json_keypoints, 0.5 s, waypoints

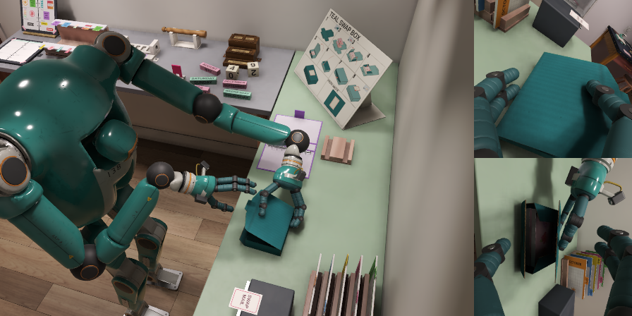R 483 20 108, 80 29 -52, 53 7 85, 110, tips 0 -64 146, 12 63 147, -12 63 147. L 598 19 64, -2 -91 -41, -86 -19 47, 86, tips 0 52 145, 12 -50 147, -12 -51 147. Base. Camera 719 -611 989, -24 64 -73, 95 30 -5
{"right": {"points": [387.2, -15.4, 170.5, 449.1, 15.5, 52.9, 517.5, 24.3, 163.0], "thumb": [0.0, -64.2, 145.5], "index": [11.5, 62.9, 146.6], "middle": [-11.5, 62.8, 146.6]}, "left": {"points": [600.8, 127.8, 113.3, 552.8, 8.4, 88.3, 643.9, 28.9, 38.7], "thumb": [0.0, 52.1, 145.4], "index": [11.5, -50.3, 146.8], "middle": [-11.5, -51.3, 146.7]}, "base": [0.0, 0.0, 0.000]}

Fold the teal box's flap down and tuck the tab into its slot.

{"right": {"points": [396.0, -16.9, 170.5, 458.0, 14.1, 53.0, 526.3, 22.8, 162.9], "thumb": [0.0, -64.2, 145.0], "middle": [-11.5, 63.3, 146.3]}, "left": {"points": [592.9, 122.3, 99.2, 535.9, 11.1, 59.7, 639.1, 15.3, 39.4], "thumb": [0.0, 52.6, 145.4], "index": [11.5, -50.9, 146.9], "middle": [-11.5, -49.5, 147.0]}, "base": [0.4, -0.1, 0.000]}
